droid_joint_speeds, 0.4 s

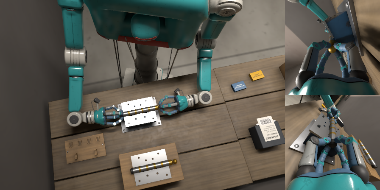R joints 27 6 -7 47 92 -96 -19, 397 -60 932, -27 96 -10, 96 27 -1, 16, tips 0 -14 122, 15 0 122, 0 15 122, -15 0 122. L joints -13 1 3 89 96 -76 -87, 325 123 932, 36 -93 0, -27 -11 -96, 13, tips 0 13 121, 14 0 121, 0 -13 122, -13 0 121. Torso joints 620. Base. Camera 619 85 1943, -32 -6 -95, -17 99 0

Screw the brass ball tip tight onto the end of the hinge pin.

[0.00, 0.00, 0.00, 0.00, 0.00, 0.00, 0.00, 0.99, 0.000, 0.000, 0.000, 0.000, 0.000, 0.000, 0.000, 0.000, 0.000, 0.000, 0.000, 0.000, 0.00, 0.00, 0.00, -0.01, 0.00, 0.00, -0.01, 0.82, 0.000, 0.034, 0.011, 0.044, 0.000, 0.017, 0.000, -0.046, 0.017, -0.044, 0.000, 0.018, 0.000, 0.000, 0.000, 0.000]
